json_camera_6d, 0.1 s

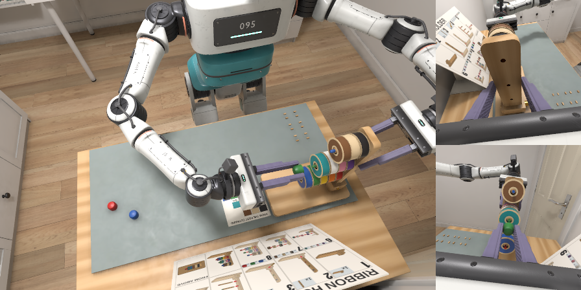R 202 67 661, 95 -15 25, 26 85 -46, 25. L 367 25 672, -79 46 40, -25 -85 47, 60. Base. Camera 799, -1 -48 -88
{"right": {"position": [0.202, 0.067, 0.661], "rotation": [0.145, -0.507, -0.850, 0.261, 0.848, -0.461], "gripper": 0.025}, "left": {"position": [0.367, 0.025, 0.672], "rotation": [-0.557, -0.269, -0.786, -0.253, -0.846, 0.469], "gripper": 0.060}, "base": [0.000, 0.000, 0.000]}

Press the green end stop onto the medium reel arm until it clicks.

{"right": {"position": [0.214, 0.064, 0.662], "rotation": [0.137, -0.509, -0.850, 0.252, 0.847, -0.467], "gripper": 0.000}, "left": {"position": [0.367, 0.025, 0.672], "rotation": [-0.557, -0.270, -0.786, -0.254, -0.845, 0.470], "gripper": 0.050}, "base": [0.000, 0.000, 0.000]}
